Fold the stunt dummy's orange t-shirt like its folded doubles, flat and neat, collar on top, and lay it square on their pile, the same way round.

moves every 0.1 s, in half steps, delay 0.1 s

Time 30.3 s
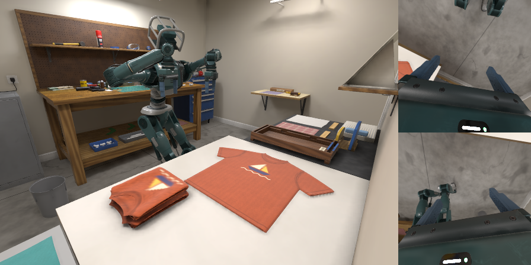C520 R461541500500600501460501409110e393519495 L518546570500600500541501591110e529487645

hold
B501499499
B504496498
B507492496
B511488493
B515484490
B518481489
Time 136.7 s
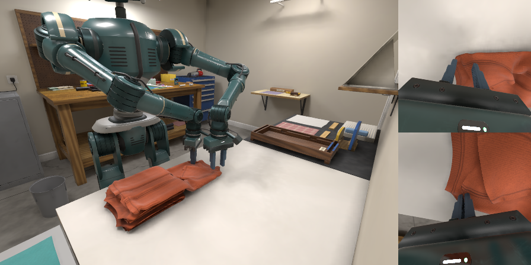C520 R495605436500600500475500403003e449521384 L519597413500600501414500449036e545512478

L500500500
hold
hold
L500500500500494500500
L500502500500488500497
L499504502500480500500
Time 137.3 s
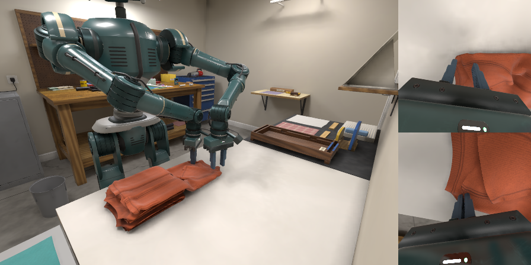C520 R495605436500600500475500403003e449521384 L519597414500600501416501446036e545512478

L499506502500474500500
L499506502500470500500
L500508500500466500497
L500510500499466502500
L497512501499470502500
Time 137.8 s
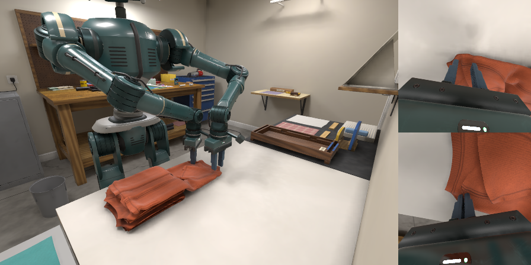C520 R495605436500600500475500403003e449521384 L519598414500600501432500427030e544514479

L500514500498480499500
L500516500
L500518500500498500500e498502492
L500518500
L501514498
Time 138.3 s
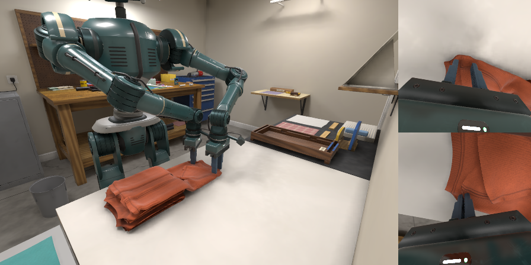C520 R495605436500600500475500403003e449521384 L519602414500600500444500417030e543516479

L502510501
L502504501500500500497
L500502500500500500509
hold
hold
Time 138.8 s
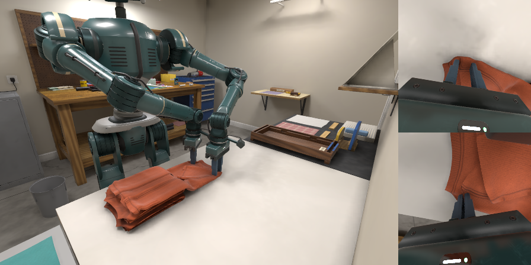C520 R495605436500600500475500403003e449521384 L519604414499600500444500417028e543517478

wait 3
L500504500
L500506500
L500506500
L500506500
hold
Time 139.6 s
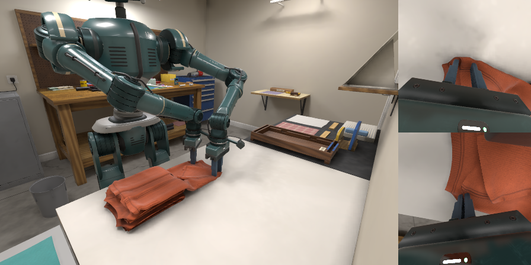C520 R495605436500600500475500403003e449521384 L519605414500600500444500417028e543517478

L500506500500500500496
hold
hold
hold
L502506501503500499495
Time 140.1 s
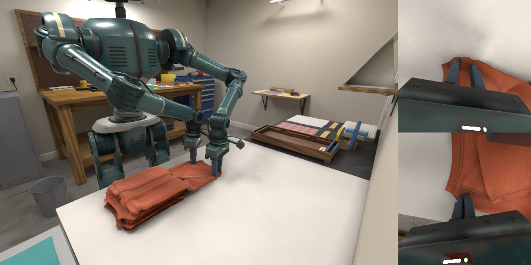C520 R495605436500600500475500403003e449521384 L519605414499600499444499417024e542518478

hold
L502506504
hold
L502506504500500500496
hold
hold
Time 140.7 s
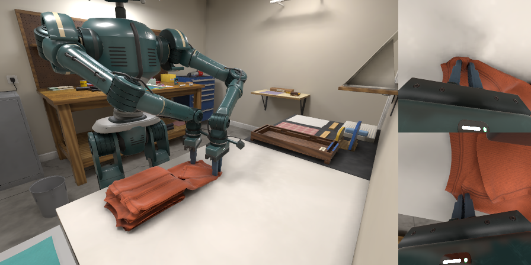C520 R495605436500600500475500403003e449521384 L519605414500600499444499417016e542518478

hold
L501508503503500499495
hold
L501506503
hold
L501506503500500500497
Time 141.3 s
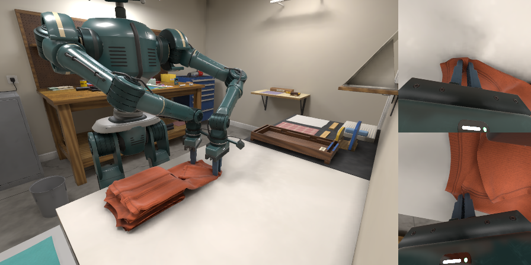C520 R495605436500600500475500403003e449521384 L519605414500600500444500417012e542518478

L502506504500500500497
hold
hold
L501508503503500499497
hold
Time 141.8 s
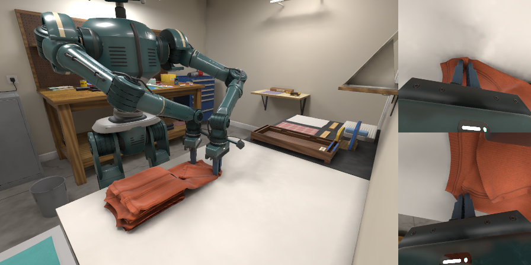C520 R495605436500600500475500403003e449521384 L519605414500600499444499417009e542518478

L501506503
hold
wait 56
R499500497 L501500503
R499492497 L501494503
R498486499500502500500 L500488500
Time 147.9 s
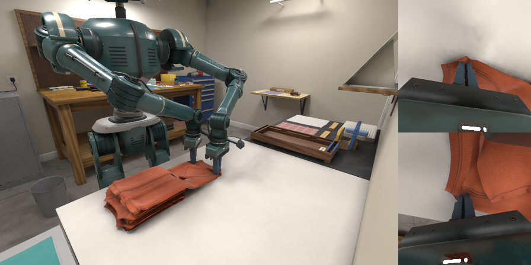C520 R495605435500600499475499403003e449521384 L519605414500600500444500417004e543518478

R498480499500504500500 L499482497500502500495
R497476498500504500500 L498476496
R497472498502506501500 L496472495500502500500
R496468495502508501500 L496470495500504500500
R493466496500506500500 L494468494
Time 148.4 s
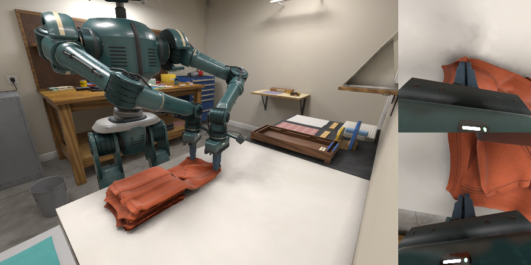C520 R494599435500600500471500404003e449518381 L518599413500600500442500418002e543515478

R491466495501506498500 L492466493502504501500
R492466493501508498500 L492466493503504499500
R492468490503510499500 L492466490
R489468491503510499500 L488468488501502498500
R487468490501510498500 L488468488504504498500
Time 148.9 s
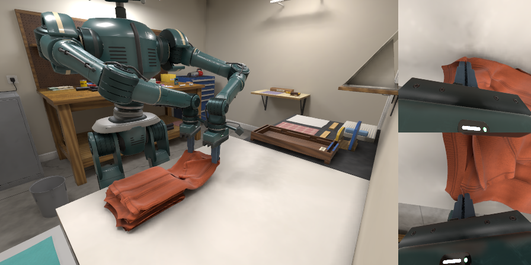C520 R492590433501600501464502407003e448514375 L516589411500600501440501420002e544512477

R488468488501510498500 L488468488504504498500
R487470487503510499500 L487470487504504498500
R487470487504510498500 L488470486
R487472487504508498500 L488470486502504497500
R487474487503508499500 L485472486502504497500
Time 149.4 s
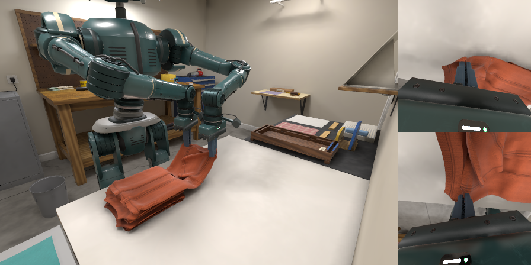C520 R488581430503600503455505411003e445509368 L513581408503600504438504422002e544509472

R487472487504510498500 L487472487504504498500
R487472487505512496500 L487472487505504496500
R485474486505512496500 L486474485505506496500e493484468
R485474486505512496500 L486474485505506496500e493482468
R485474486506510497500 L487474487508504495500
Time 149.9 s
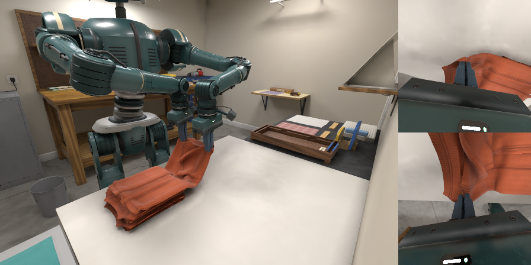C520 R485574426507600507447509416003e440506361 L509573404506600507434509425002e543506465

R485476486506510497500 L485476486506504494500
R487478487506510497500 L485478486505506496500
R486480489505510496500 L487480487505504496500
R489482491504508498500 L488484488504504498500
R492486490503506499500 L492488490
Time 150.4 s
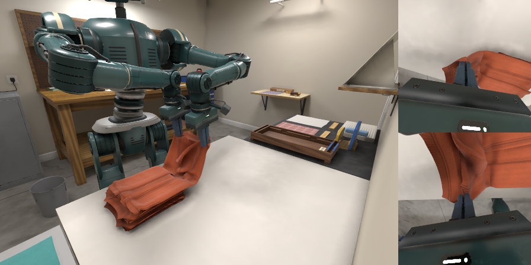C520 R481567423511599511440516421003e434504355 L505567400511599512432516428002e541503457

R494492494503504499500 L496490495501502498500
R497496498 L498494496
R498498499500502500500
hold
hold
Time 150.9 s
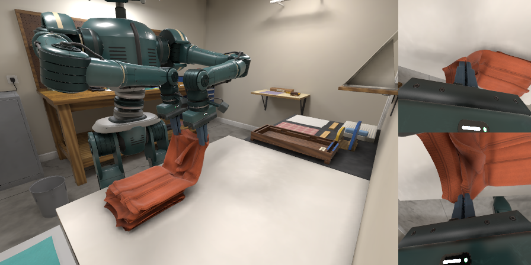C520 R480566422512599512438517424003e431503353 L504566399512599513431517429002e540502454

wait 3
B500498500
B501494500
B501487500
B501481500
R498500499501500498500 B502476500
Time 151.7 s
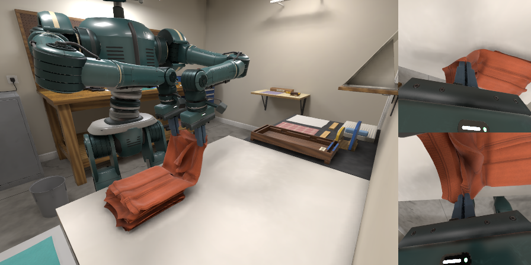C520 R477566419512599512438517424003e430503351 L502566396511599512431517429002e538502452

B503471500
B503468500
B503466500
B503465501
B503465501
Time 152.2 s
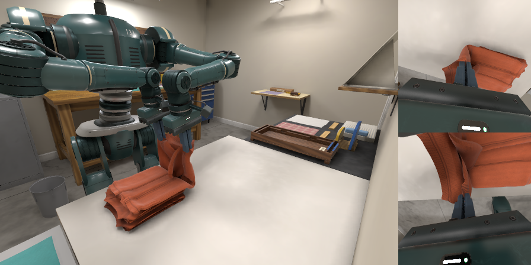C520 R466566407512598513438518424003e418503339 L490566384512599513431517429002e527502441

L500500500 B503467500
B502469500
R500500500 B502473500
B502478500
B502484500
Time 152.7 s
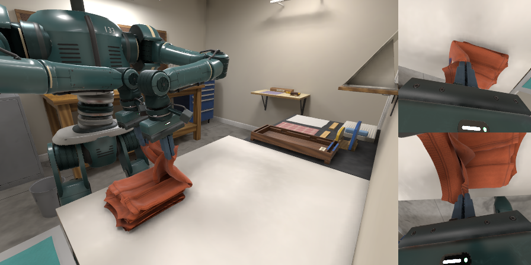C520 R454566395512598513438518423003e406503327 L478566372512598513431517429002e515502428

B501490500
hold
hold
hold
hold
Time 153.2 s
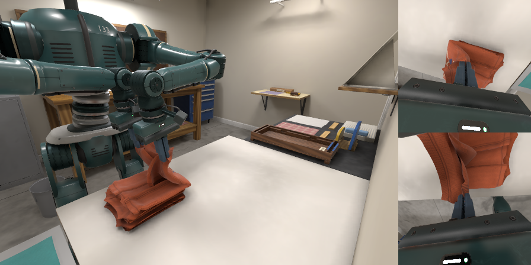C520 R452566392512598513438518423003e403503323 L476566370512599512431517429002e512502425

hold
hold
hold
R498502499 L498502499
R497502498501502498500 L497502498501500498500
R495504497504502498500 L496504495504502498500
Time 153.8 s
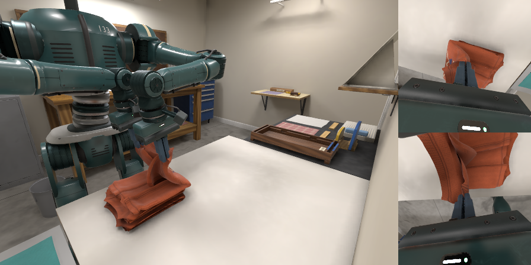C520 R451566392512598513438518424003e403503323 L476566370512599513431517429002e512502425

R492508493505504499500 L494506494505502496500
R491512492506506497500 L491510492505502496500
R490514489508506495500 L488514488506502494500
R488514488509506493500 L487516487507502492500
R487516487509506493500 L485516486507504492500
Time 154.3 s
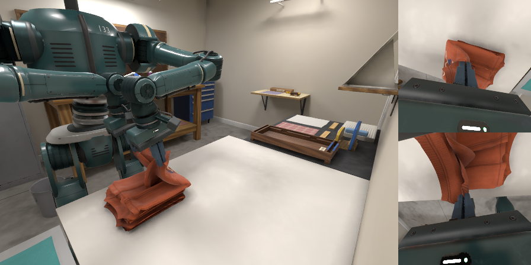C520 R449569390516597517435524427003e398506320 L474569368516597517431523431002e509503420

R487516487509508493500 L485514486507504492500
R487516487509508493500 L487514487507502492500
R487516487508508495500 L487516487509502493500
R486516489508506495500 L485516486509504493500
R487516487509506493500 L485516486509504493500
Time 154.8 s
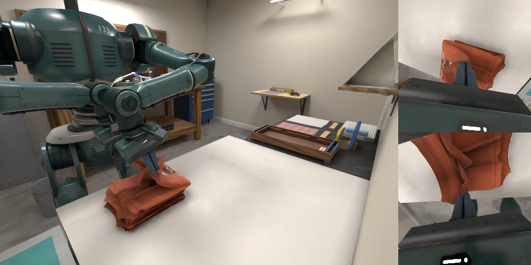C520 R446573387523594524432533434003e387510316 L470573364523594524431533435002e502505411

R487516487510506494500 L487516487507502492500
R487516487510506494500 L487516487507502492500
R487516487510506494500 L487516487509502493500
R487516487509506493500 L487516487509502493500
R487516487509504493500 L486516489509502493500
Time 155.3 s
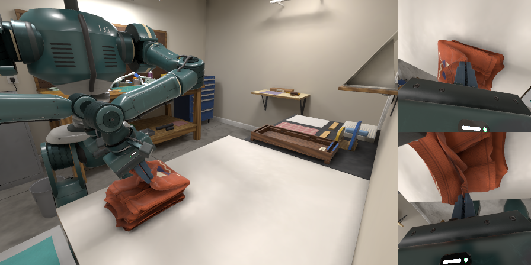C520 R442577383529591530431542441003e376514313 L466577360529591530432542440002e494507403

R486516489510504494500 L487516490510504492500
R487516487510506494500 L488516488508504491500
R487518487510506494500 L488516486507502492500
R488518488510504492500 L487516487509502493500
R488516488509504493500 L488516488509502493500
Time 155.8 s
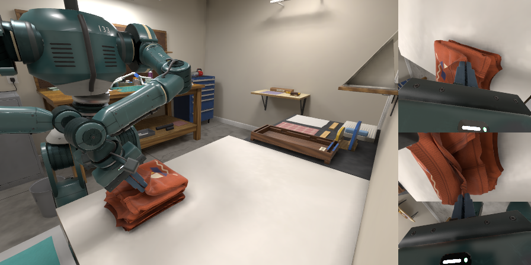C520 R439582380536586537431551449003e364516312 L463582357536586537434551445002e484510397

R488514488508506495500 L488514488507502492500
R491512492508504495500 L491512492506502494500
R494510494508502495500 L492508493505502496500
R496506495 L496506495
R497504498503502499500 L498504496501500498500
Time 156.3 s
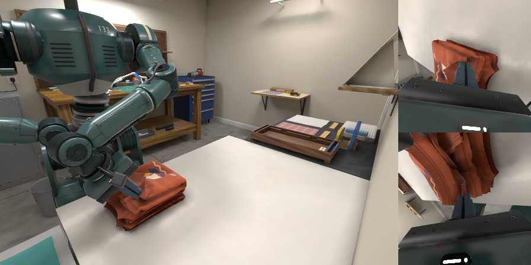C520 R436585378541581542432558455003e356518312 L460585355541581541436558449002e474513392

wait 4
L500500500
hold
hold
R500502500 L500502500
R501504498 L501506498
R501506498 L501508498503500499500
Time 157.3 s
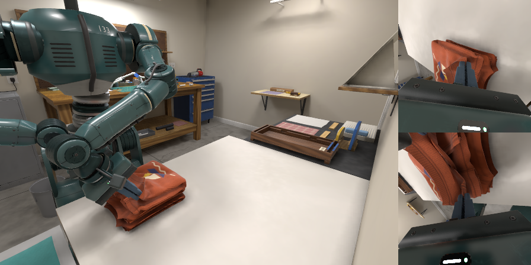C520 R436585377541581542432558456003e355518312 L460585354541581542436558449002e473513392

R503506499 L501508498
R503506499 L501506498
R503506499500500500510 L501506498500500500510
R500504500500498500509
hold
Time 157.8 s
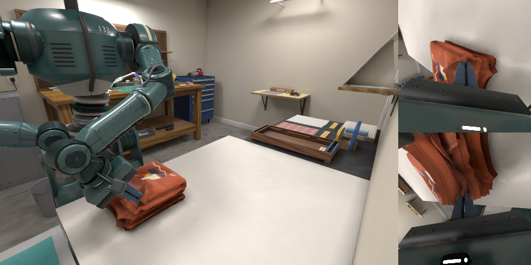C520 R437587377541581542432558455009e356519313 L460587354541580543437559450008e471514392

R501500498500500500500 L500500500500500500497
hold
hold
R500498500500500500508 L500500500500500500511
hold
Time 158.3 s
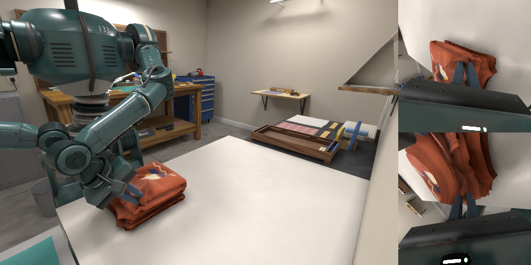C520 R437587377541581542432558455012e356518313 L460587354541580543437559450009e471514392

R500500500
hold
hold
hold
hold
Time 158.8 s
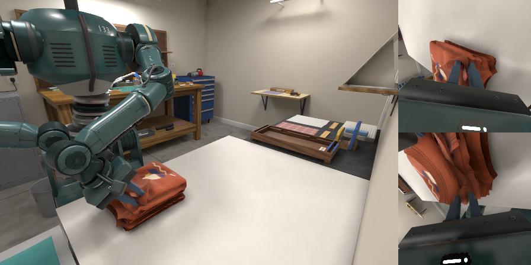C520 R437587377541581542432558455020e356518313 L460587354541580543437559450020e471514392

R498500499 L498498496
R493498496 L494498494
R487494490 L490496489
R486492485 L485494486
R484490484 L481490484499500502500
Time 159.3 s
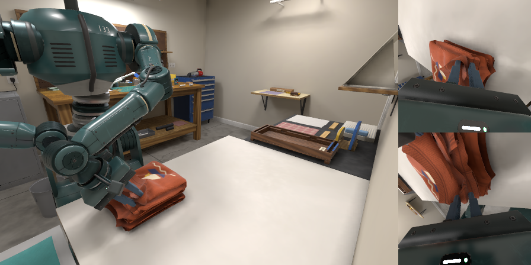C520 R435587376541581542432558455020e354517312 L459587352541580543437559450020e469514391

R481490482499500502500 L481488482498500503500
R481486482495500504500 L482486480495502504500
R482484483493500508500 L482484483492502505500
R486482485493500508500 L486482485494500506500
R488480488494500506500 L489480487494500506500
